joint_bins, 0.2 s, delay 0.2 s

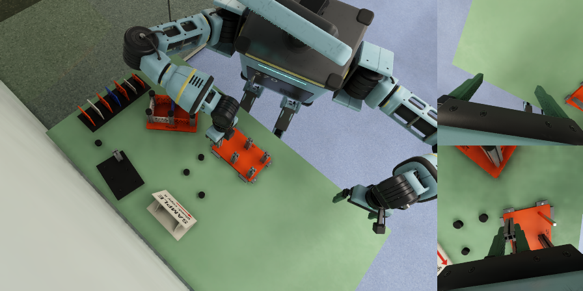R joints 133 33 -107 125 -83 76 17, 385 -111 83, 0 0 -100, -95 30 0, 20. L joints 129 73 -91 113 97 -98 41, 439 385 151, 0 0 -100, 0 -100 0, 110. Torso joints 398. Base. Camera 815 1 1028, -39 -10 -91, -42 90 8

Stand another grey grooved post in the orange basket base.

126 128 127 128 125 127 128 0 128 128 128 128 128 128 128 255 128 128 128 128
